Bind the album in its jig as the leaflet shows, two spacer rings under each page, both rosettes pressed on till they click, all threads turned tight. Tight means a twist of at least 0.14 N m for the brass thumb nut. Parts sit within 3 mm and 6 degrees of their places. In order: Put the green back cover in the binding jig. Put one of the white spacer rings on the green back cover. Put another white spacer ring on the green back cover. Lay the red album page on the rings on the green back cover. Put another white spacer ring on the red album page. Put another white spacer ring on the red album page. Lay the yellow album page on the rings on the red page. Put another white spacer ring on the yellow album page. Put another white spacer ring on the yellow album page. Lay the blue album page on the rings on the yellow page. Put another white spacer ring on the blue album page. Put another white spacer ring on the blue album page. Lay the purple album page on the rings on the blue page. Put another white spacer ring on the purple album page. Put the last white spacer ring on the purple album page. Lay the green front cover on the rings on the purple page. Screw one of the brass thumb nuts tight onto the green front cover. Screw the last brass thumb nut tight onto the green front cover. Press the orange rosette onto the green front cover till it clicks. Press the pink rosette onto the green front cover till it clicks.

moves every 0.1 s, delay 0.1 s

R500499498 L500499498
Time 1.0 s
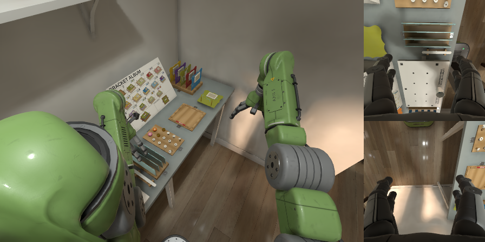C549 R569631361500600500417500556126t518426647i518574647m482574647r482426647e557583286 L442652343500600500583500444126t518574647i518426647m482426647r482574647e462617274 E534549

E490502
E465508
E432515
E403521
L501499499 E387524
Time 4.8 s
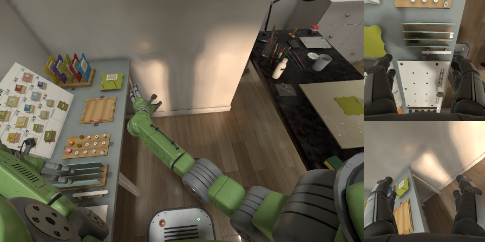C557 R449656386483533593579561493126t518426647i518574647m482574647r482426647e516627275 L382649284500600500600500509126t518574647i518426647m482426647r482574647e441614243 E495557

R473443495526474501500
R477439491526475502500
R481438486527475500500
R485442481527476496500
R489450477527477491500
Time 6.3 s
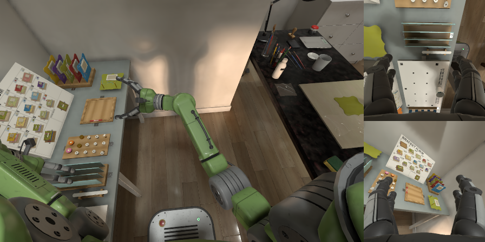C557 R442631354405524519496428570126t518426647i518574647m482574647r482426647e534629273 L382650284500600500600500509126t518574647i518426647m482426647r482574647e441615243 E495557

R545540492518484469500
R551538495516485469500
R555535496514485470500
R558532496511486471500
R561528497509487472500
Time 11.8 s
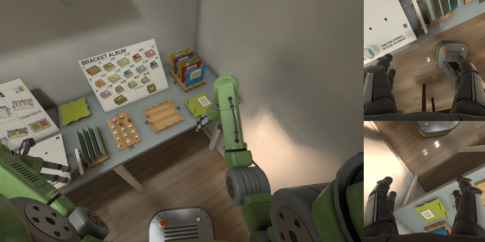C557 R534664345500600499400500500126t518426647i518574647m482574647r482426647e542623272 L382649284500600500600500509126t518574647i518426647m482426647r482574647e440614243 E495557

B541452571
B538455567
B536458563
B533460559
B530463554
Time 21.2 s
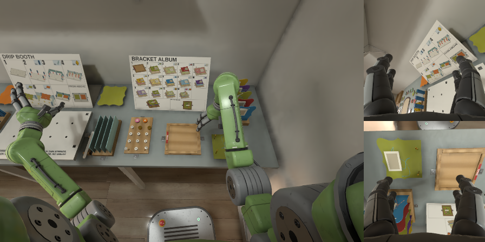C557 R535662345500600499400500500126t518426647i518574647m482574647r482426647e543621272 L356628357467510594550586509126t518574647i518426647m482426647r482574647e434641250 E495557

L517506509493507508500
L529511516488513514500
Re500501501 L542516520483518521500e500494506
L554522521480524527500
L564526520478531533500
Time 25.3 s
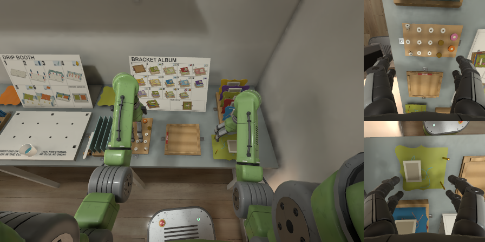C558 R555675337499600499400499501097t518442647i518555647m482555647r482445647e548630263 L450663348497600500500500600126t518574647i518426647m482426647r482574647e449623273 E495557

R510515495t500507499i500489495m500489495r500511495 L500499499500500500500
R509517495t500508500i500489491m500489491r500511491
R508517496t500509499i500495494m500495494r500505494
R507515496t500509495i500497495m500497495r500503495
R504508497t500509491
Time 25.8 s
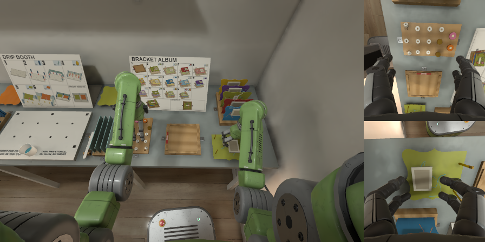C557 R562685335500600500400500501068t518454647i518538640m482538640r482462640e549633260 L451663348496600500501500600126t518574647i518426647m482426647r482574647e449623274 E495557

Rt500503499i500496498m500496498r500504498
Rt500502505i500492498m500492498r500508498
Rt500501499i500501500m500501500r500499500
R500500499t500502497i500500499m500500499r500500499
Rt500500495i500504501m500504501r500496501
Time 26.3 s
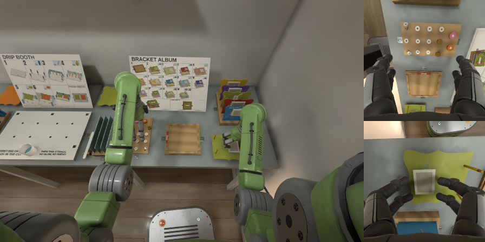C557 R563687334500600500400500501055t518462644i518533637m482533637r482467637e549634259 L450663348496600500501500600126t518574647i518426647m482426647r482574647e449623274 E495557

Rt500500496 L499500499
hold
Ri500501500m500501500r500499500
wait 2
Lt500502499i500498499m500498499r500502499
Lt500509496i500491496m500491496r500509496
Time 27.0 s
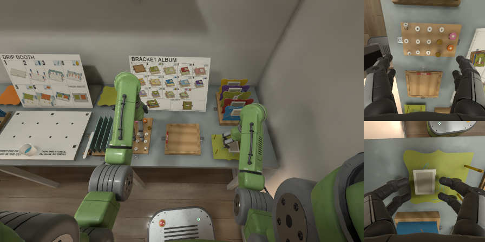C557 R563687334500600500400500501058t518463637i518537637m482537638r482463638e548634259 L450663348496600500501500600126t518574646i518426646m482426646r482574646e449623274 E495557

Lt500518488i500481489m500481489r500519489
Lt500523484i500476485m500476485r500524485
Lt500519485i500481486m500481486r500519486
Lt500510491i500489491m500489491r500511491
Lt500502497
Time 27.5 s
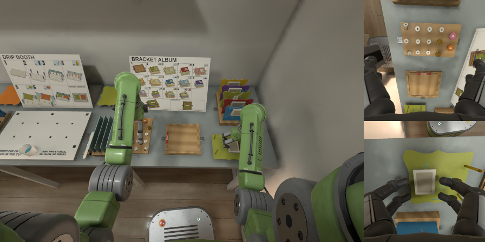C557 R563687334500600500400500501058t518463637i518537637m482537637r482463638e548634259 L450663348496600500501500600126t518601629i518401631m482401631r482599631e449623274 E495557

hold
hold
R500506500
R500513500
R499516500
R499515499
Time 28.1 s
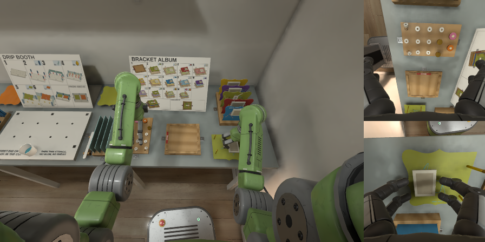C557 R563690335500600500400500501058t518463637i518537637m482537637r482463638e549635259 L450663348496600500501500600126t518601627i518399629m482399629r482601629e449623274 E495557

R500509499
hold
hold
hold
Rt500502498i500497496m500497496r500502496 Lt500497502i500503502m500503502r500497502
Rt500505493i500495493m500495493r500504493 Lt500492507i500510506m500510506r500490506
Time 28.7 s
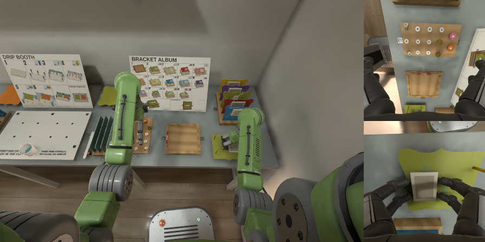C557 R563694335500600500400500501058t518463637i518537637m482537637r482464637e549636259 L450663348496600500501500600126t518601627i518399629m482399629r482601629e449623274 E495557

R499502499t500505494i500495494m500495494r500505494 Lt500488510i500513509m500513509r500487509
R499500499i500496497m500496497r500505497 Lt500488510i500513508m500513508r500487508
Rt500501499i500495499m500496499r500505499 Lt500487509i500510507m500510507r500490507
Rt500501500i500495500m500495500r500502500 Lt500488508i500511507m500511507r500489507
Rt500502500i500501500m500495500r500499500 Lt500489506i500512507m500512507r500488507
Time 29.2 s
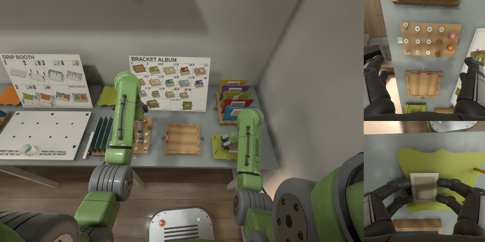C557 R563694335500600500400500501046t518468630i518530631m482530630r482470631e548636259 L450663348496600500501500600126t518585640i518414639m482414639r482586639e449623274 E495557

Rt500503500i500501500m500501500 Lt500491504i500513505m500513505r500487505
Rt500502500i500495498m500496498r500505498 Lt500493502i500512503m500512503r500488503
Rt500507498i500486495m500487495r500513495 Lt500495501i500510501m500510501r500490501
Rt500512496i500479491m500479490r500520491 Lt500496500i500512500m500512500r500488500
Rt500514495i500477490m500477489r500523490 Lt500495500i500512500m500512500r500488500
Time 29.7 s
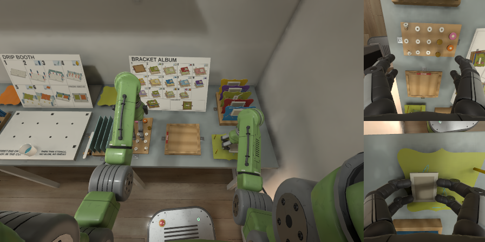C557 R563694335500600500400500501045t518469631i518530630m482529631r482469630e548636259 L450663348496600500501500600122t518570647i518433647m482433647r482567647e449623274 E495557

Lt500492500i500512500m500512500r500488500
Lt500490500i500512500m500512500r500488500
Lt500491500i500512500m500512500r500488500
Lt500491500i500512500m500512500r500488500
Lt500491500i500512500m500512500r500488500
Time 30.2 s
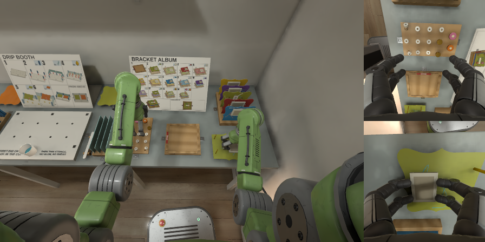C557 R563694335500600500400500501045t518469631i518530631m482529631r482469631e548636259 L450663348496600500501500600090t518558647i518452647m482452647r482548647e449623274 E495557

Lt500490500i500512500m500512500r500488500
Lt500490500i500512500m500512500r500488500
Lt500490500i500512500m500512500r500488500
Lt500491500i500512500m500512500r500488500
Lt500489500i500510500m500510500r500490500
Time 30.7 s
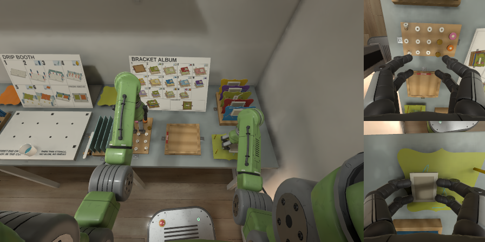C557 R563694335500600500400500501045t518469631i518530631m482529631r482469631e548636259 L450663348496600500501500600053t518541647i518471647m482471647r482529647e449623274 E495557

Lt500488500i500505500m500505500r500495500
Lt500487500i500504500m500504500r500496500
Lt500493500i500502500m500502500r500498500
Lt500496498i500508498m500508498r500492498
Lt500497500i500501500m500501500r500499500
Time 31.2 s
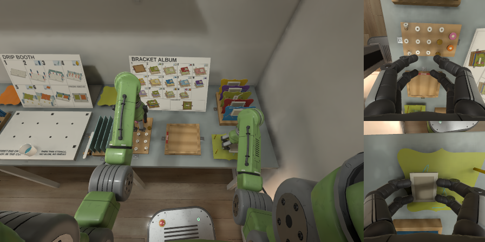C557 R563694335500600500400500501045t518469631i518530631m482529631r482469631e548636259 L450663348496600500501500600029t518525647i518480647m482479647r482520647e449623274 E495557

Lt500497499i500502499m500502499r500498499
Lt500494499i500505498m500505498r500495498
Lt500500501i500498500m500498500r500502500
Lt500499500i500496501m500496501r500504501
Lt500500501
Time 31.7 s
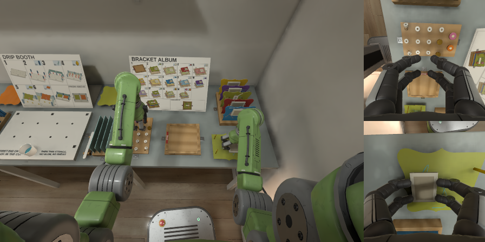C557 R563694335500600500400500501045t518469631i518530631m482529631r482469631e548636259 L450663348496600500501500600019t518520646i518485645m482485645r482515645e449623274 E495557

hold
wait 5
R500499499
R500495499
R499491500m500477490
R493490502
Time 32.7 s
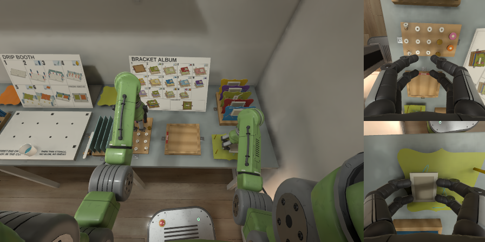C557 R563694335500600500400500501045t518469631i518529631m482529631r482469631e548636259 L450663348496600500501500600023t518520647i518480646m482480646r482520646e449623274 E495557

R485491503
R473492506
R464493508
R460496509t500515493m500478490e494500510 Le500499501
R459499509
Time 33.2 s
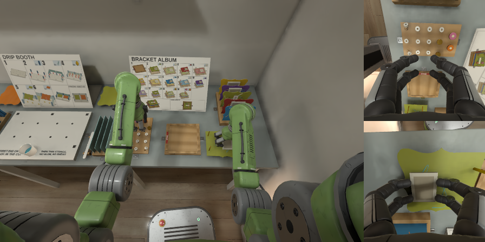C557 R552690337500600500400500501045t518469631i518529631m482529631r482469631e547634261 L450663348496600500501500600023t518520647i518480646m482480646r482520646e449623274 E495557

R459501508
R460501508
R460502508
R459502508
R459501508
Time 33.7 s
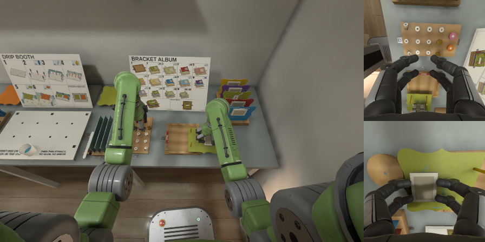C557 R528690343501600500400501501045t518469631i518529631m482529631r482469631e541633268 L450663348496600500501500600023t518520647i518480646m482480646r482520646e449622274 E495557

R461501508
R466501507
R474500505
R486500502501500500500
hold
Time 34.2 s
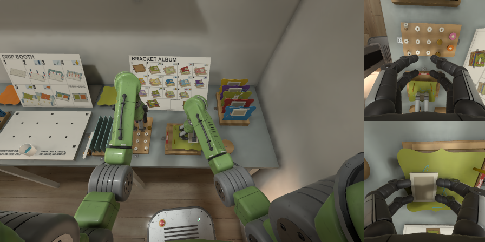C558 R511691347501600500400501501045t518469631i518529631m482529631r482469631e536631274 L450663348496600500501500600023t518520647i518480646m482480646r482520646e450622274 E495557

hold
hold
R500499500500500501500
R499500500
R495504501500500500500
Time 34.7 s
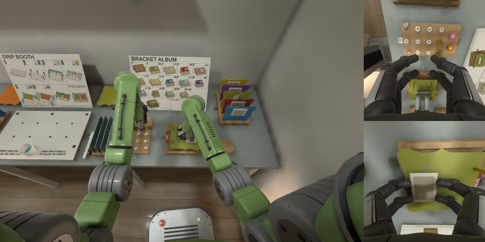C557 R510691347500600501400500501045t518469631i518529631m482529631r482469631e536631274 L450663348496600500501500600023t518520647i518480646m482480646r482520646e449622274 E495557

R490508502500499499500
R492508501
R496505500
R499505499
R500505499t500512495i500483494m500483494r500518493
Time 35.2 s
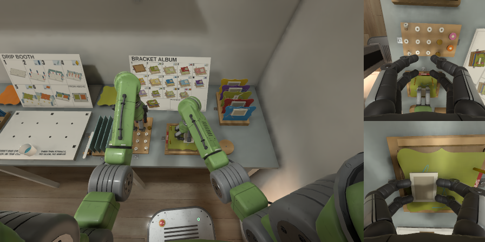C558 R506695348501600500400501500045t518469631i518529631m482529631r482469631e534631276 L450663348496600500501500600023t518520647i518480646m482480646r482520646e450622274 E495557

R501502499t500504498i500494498m500494498r500507498
R501500499t500500501i500501500m500501500r500499500
Rt500499501
R500497500t500498503i500502500m500502500r500497501
R500497499t500495506i500507506m500507506r500494506
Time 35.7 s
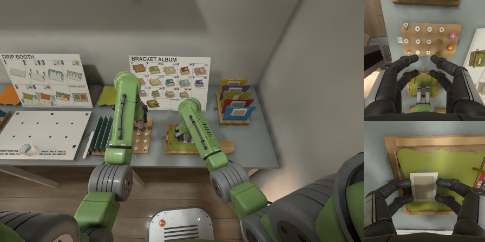C558 R506696348501600500400501500045t518469632i518530631m482529631r482469631e534631276 L450663348496600500501500600023t518520647i518480646m482480646r482520646e449622274 E495557

Rt500496506i500508508m500508508r500494508
Rt500496503
R501496499t500498501r500499502
R502486501t500498501
R503474502t500499500
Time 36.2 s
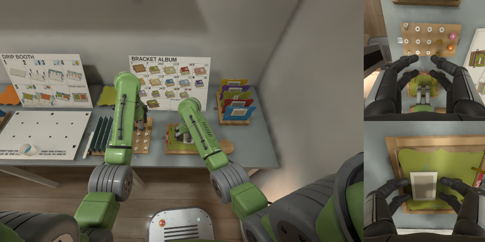C557 R506695348501600500400501500060t518463638i518538638m482538639r482462639e534631276 L450663348496600500501500600023t518520647i518480646m482480646r482520646e449622274 E495557

R504466503
R505463503
R504467503
R503475502
R502486501
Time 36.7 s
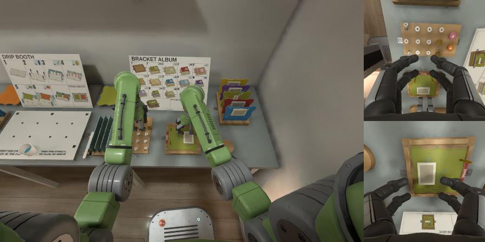C557 R508678350501600501400501500061t518462638i518538639m482538639r482462639e535626277 L450663348496600500501500600023t518520647i518480646m482480646r482520646e449622274 E495557

R501495500
hold
hold
hold
Rt500495503i500505503m500505503r500495503
Rt500484508i500516508m500516508r500483508
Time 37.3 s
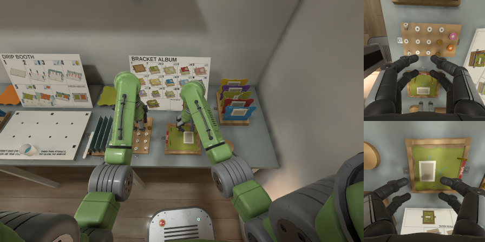C558 R509675350501600500400501500063t518460639i518540639m482539640r482461639e534624278 L450663348496600500501500600023t518520647i518480646m482480646r482520646e449622274 E495557

Rt500473508i500527508m500528508r500473508
Rt500473504i500526504m500526504r500476505
Ri500518500m500519500r500481500
Rt500492499
Rt500497500m500503500
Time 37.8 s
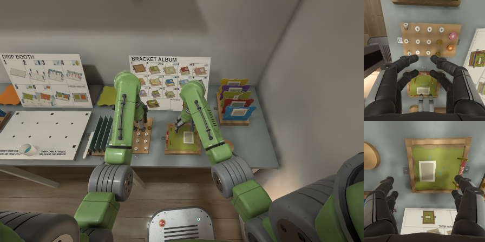C558 R509675350501600500400501500126t518428647i518572647m482573647r482428647e534624278 L450663348496600500501500600023t518520647i518480646m482480646r482520646e449622274 E495557

Ri500501500r500499500
hold
B505500500
B516499498
B528499497
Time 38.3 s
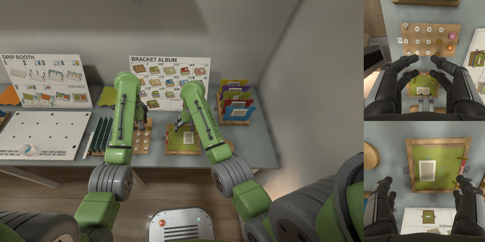C557 R509675351501600501400501500126t518426647i518574646m482574647r482426646e534624279 L450663349496600501501499600023t518520647i518480646m482480646r482520646e449622275 E495557

B535499497
B537499497
B532499497
B520499498
hold
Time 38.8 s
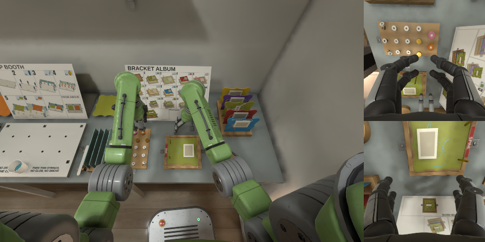C558 R509676349501600500400501500126t518426647i518574646m482574647r482426646e535624274 L450664347497600499500501600023t518520647i518480646m482480646r482520646e450622270 E495557

hold
hold
hold
hold
hold
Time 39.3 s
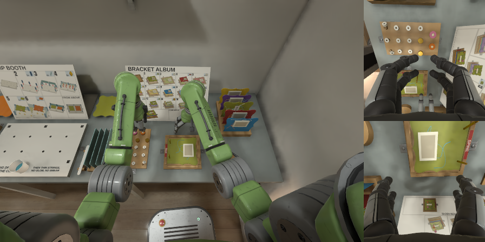C557 R509674351501600501400501500126t518426647i518574646m482574647r482426646e534624280 L450663349496600501501499600023t518520647i518480646m482480646r482520646e449622276 E495557

hold
hold
hold
hold
R510495501500507500500t500505500i500495500m500496500r500505500 L492501497499496506500
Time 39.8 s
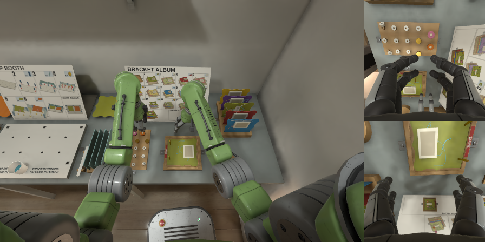C557 R509675350501600500400501500126t518426647i518574646m482574647r482426646e534624278 L450663348496600500501500600023t518520647i518480646m482480646r482520646e449622274 E495557

R520492504500514500500t500510500i500489500m500490500r500510500 L484505496498491513500
R527489505500519500500t500511500i500488500m500489500r500512500e504498501 L479508493497488518500e505498500
R531486504500523500500t500509500i500488500m500490500r500511500 L475509491497487522500
R533484503500524500500t500507500i500488500m500490500r500511500 L474511490497487522500
R533485503500524500500t500505500i500488500m500490500r500511500 L475515490497487521500
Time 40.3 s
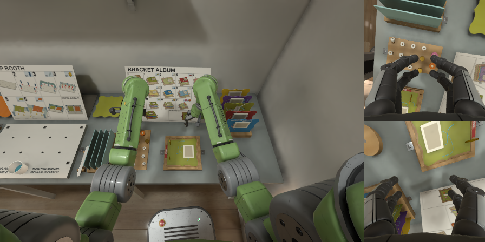C558 R521670352501600500405501532103t518440647i518558647m482560647r482441647e538623278 L439667345469595493481502598023t518520647i518480646m482480646r482520646e451622273 E495557

R533485504500525500500t500505500i500488500m500490500r500511500 L477527491497489517500
R533485504500525500500t500506500i500488500m500490500r500511500 L480537494498493512500
R533485504500524500500t500508499i500488500m500489499r500512500 L484536496499496507500
R533485504500524499500t500509500i500488500m500489500r500512500 L489527496499498504500
R533485504500524499500t500509500i500488500m500488500r500512500 L495515497500499502500
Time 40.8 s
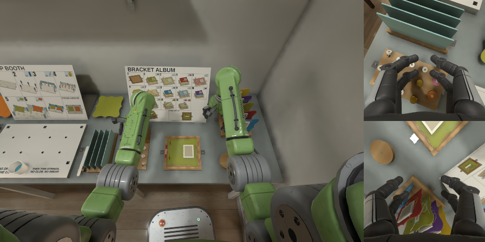C558 R540662355500600500429500571074t518450647i518540647m482544647r482458647e544617279 L428683341450585482466500594024t518520647i518480646m482480646r482520646e452628276 E495557

R533485504500524500500t500509500i500488500m500488500r500512500
R533485504500524500500t500509500i500488500m500488500r500512500
R532485503500524499500t500510500i500488500m500488500r500512500
R532484504500524499500t500512500i500495500m500488500r500511500
R532485505501524500500t500512500i500495500m500494500r500506500
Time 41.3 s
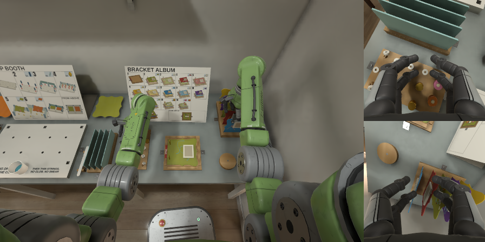C558 R557654358500600499468501595041t518465647i518522647m482526647r482476647e549610283 L427685341449584482466500594024t518520647i518480646m482480646r482520646e451629276 E495557

R530490506501522500500t500513500i500497500m500494500r500504500
R526495508500519499500t500503499i500495499m500495499r500505499
R515505511500511499500t500509497i500485495m500483495r500515495
R505513513t500504500i500499500m500499500r500500499
R500511509t500508498i500493497m500493497r500507497
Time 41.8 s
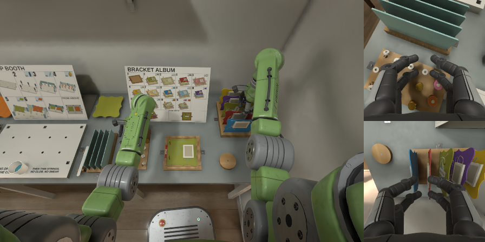C558 R570653363500600499500501600015t518481645i518512644m482512645r482489644e555605288 L427685341449584482466500594024t518520647i518480646m482480646r482520646e451629276 E495557

Rt500500501i500507502m500507502r500493502
R498499498501500500500
hold
R499501498r500497501 L499500498
R499507500 L499506500
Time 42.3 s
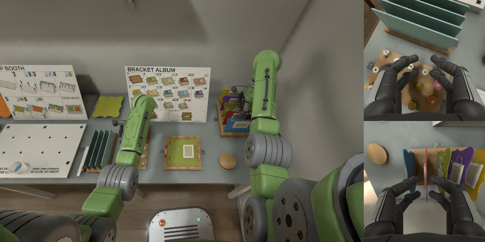C558 R570655365500600500500500600019t518482646i518517646m482518646r482483646e555606290 L427685341449584482466500594024t518520647i518480646m482480646r482520646e451629276 E495557

R499514500 L498513501t500496499i500502500m500502500r500498500
R499517500 L498514501t500494499i500504500m500504500r500496500
R499518499t500502500i500498500m500498500r500502500 L499511500t500495500
R499516499501500500500t500504500i500496500m500495500r500504500 L500507498t500496500i500504500m500504500r500496500
R499514498t500504500r500505500 Li500504500m500504500r500496500
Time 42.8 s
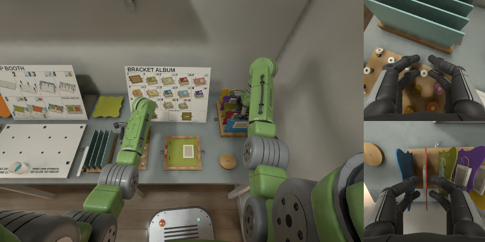C558 R570663365500600500500500600018t518483646i518517646m482517646r482483646e555610289 L426691341449584481466500594015t518514646i518484646m482483646r482516646e451630276 E495557

R499508498t500504500i500496500m500495500r500505500 Li500504500m500504500r500496500
Rt500504500i500496500m500495500r500505500 Lt500497499i500504499m500504499r500496499
Rt500504500i500496500m500495500r500505500 Lt500493497i500508496m500509496r500491496
Rt500504500i500496500m500501500r500505500 L499498499t500490496i500513494m500515493r500485493
Rt500504500i500501500r500502500 L500493499
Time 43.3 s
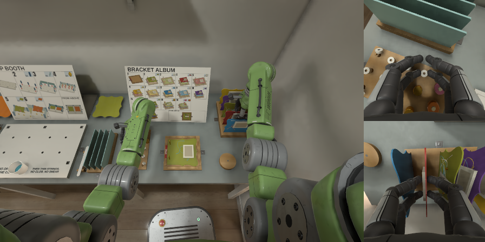C558 R570666365500600500500500600007t518489646i518512647m482512647r482490647e555612289 L426691341449584482466500594000t518508644i518492644m482487646r482513646e451630276 E495557

Rt500502499i500496498m500494498r500504498 L501488498
Rt500505497i500489495m500486494r500510495 L507483496500501500500t500502501i500498501m500505498r500495498
Rt500509495i500482492m500480491r500515492 L516481492500503500500t500504501i500495502m500502499r500498499
Rr500515493 L527481486500507500500t500503501
Rm500483493r500515493 L536483481500510501500t500501500i500499500m500505498r500495498
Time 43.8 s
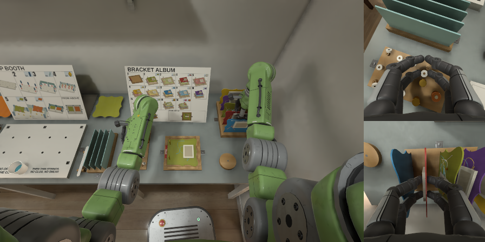C558 R570666365500600500500500600003t518491646i518510646m482510646r482491646e555612289 L433683338448584485471499596003t518509645i518490644m482486646r482514646e453630271 E495557

Rt500509496 L542489479499513501500t500495498i500507497m500511496r500489496
L545495478499516500500t500492497i500511495m500515494r500485494
L546498477499517499500m500514494
L546499477499517500500t500498499i500503499m500510496r500490496
L545499478499516500500t500504501i500495502m500502499r500498499
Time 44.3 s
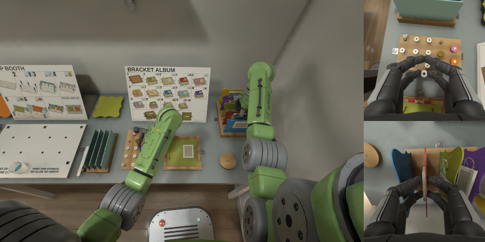C558 R570666365500600500500500600003t518491646i518510646m482510646r482492646e554612289 L455679328445584499497499600000t518506644i518494643m482487645r482513645e457631260 E495557

L543499479499515499500i500494502
L534499482500512499500i500496501
L525499487500509500500t500497499i500504498m500508497r500492497
L513500493499505500500t500492497i500511495m500514494r500486494
Lm500515494r500486494
